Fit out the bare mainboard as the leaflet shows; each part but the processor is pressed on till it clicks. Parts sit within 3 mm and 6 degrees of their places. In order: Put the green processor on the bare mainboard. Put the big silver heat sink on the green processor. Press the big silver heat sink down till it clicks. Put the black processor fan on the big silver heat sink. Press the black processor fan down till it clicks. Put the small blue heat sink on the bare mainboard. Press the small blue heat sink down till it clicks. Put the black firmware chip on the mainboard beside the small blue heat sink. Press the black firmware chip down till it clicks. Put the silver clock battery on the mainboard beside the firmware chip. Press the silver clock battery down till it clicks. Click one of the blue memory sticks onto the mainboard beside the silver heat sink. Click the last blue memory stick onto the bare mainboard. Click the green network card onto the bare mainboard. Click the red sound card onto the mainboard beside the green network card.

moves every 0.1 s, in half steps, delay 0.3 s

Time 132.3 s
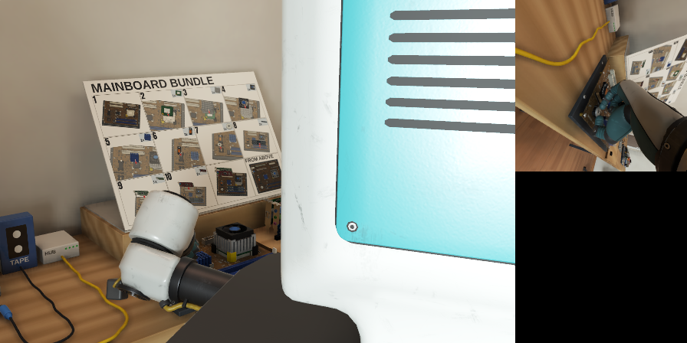C515 R474600457548578541437498577007t517528607i518557609m506544568r490542560l479540554e535575382

R499498498t500499500i499509500m500500502r500500502l500500502
Rt501504500m500499503
Ri499507500m500500502
R499496498i499506500m500500502r500499501l500499501
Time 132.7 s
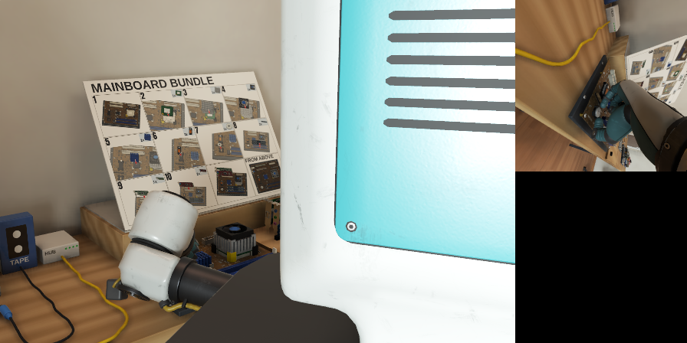C515 R474601457548578541437498577014t516523607i518561608m506544568r490542561l479540555e535575382

R498490501499500503500i499506500m500500501r500499501
R500486500491500512500
R504484499479500524500i500501500m500500501r500500501l501500501
R511486494467500539500i500497500m500500502r500500502l501500502
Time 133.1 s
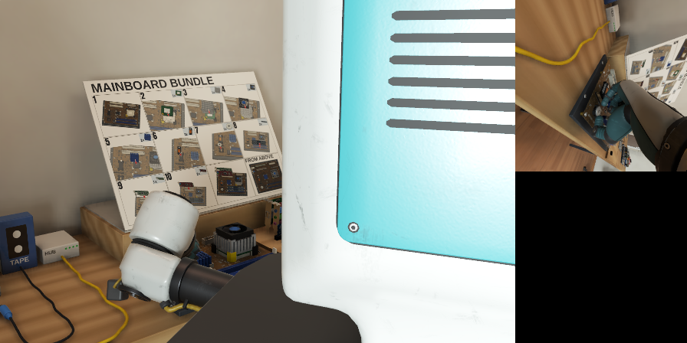C515 R474600457547578541437498577013t517528607i517568608m506544571r490541563l478540557e535575382

R516486490457500552500
R519494487453500553500m500500502r500500502l500500502
R518504485456500550500i500499500
R512508485466502536500m500500501
